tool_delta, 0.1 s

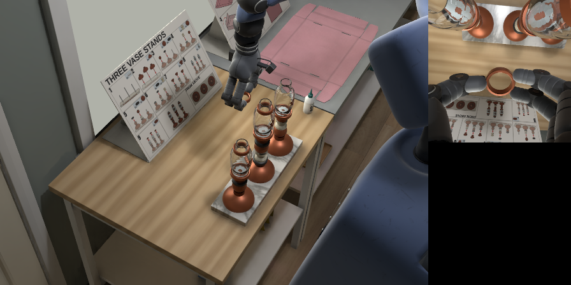R 90 1164 1222, -1 100 -1, -51 -2 -86, 35, tips 0 -30 158, 15 28 160, -15 27 160. Base. Camera 1399, 0 74 67, 100 -1 0

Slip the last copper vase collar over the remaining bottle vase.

R532464458500501500486t500506498i500496499m500495498
